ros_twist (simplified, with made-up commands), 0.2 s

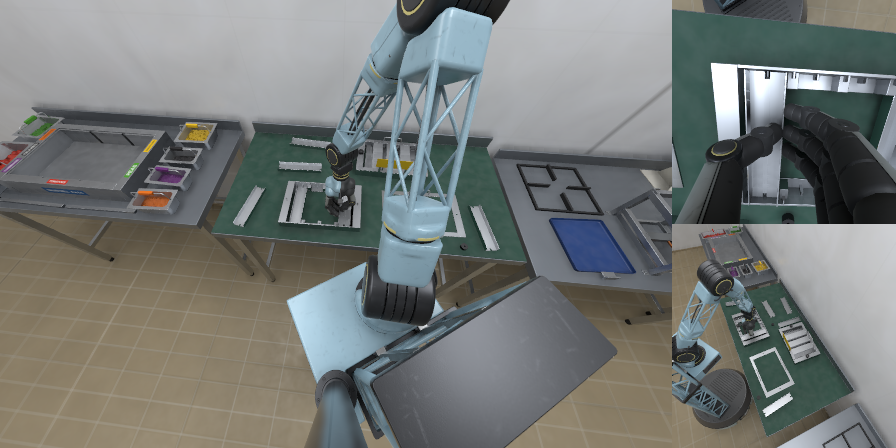R 489 -83 52, -7 6 -100, 51 86 1, 0, tips 0 -14 175, 30 8 178, 0 8 177, -30 7 178. Base. Camera 1 173 836, 46 -23 -86, -44 -90 0

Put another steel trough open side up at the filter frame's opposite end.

twist: {linear: {x: -0.002, y: 0.001, z: -0.042}, angular: {x: -0.02, y: -0.05, z: -0.04}}
gripper: {position: 0.000}
thumb: {thumb_x: 0.000, thumb_y: 0.000, thumb_z: 0.000}
index: {index_x: 0.000, index_y: 0.000, index_z: 0.000}
middle: {middle_x: 0.000, middle_y: 0.000, middle_z: 0.000}
ring: {ring_x: 0.000, ring_y: 0.000, ring_z: 0.000}
cmd_vel: {linear: {x: 0.000, y: 0.000}, angular: {z: 0.00}}
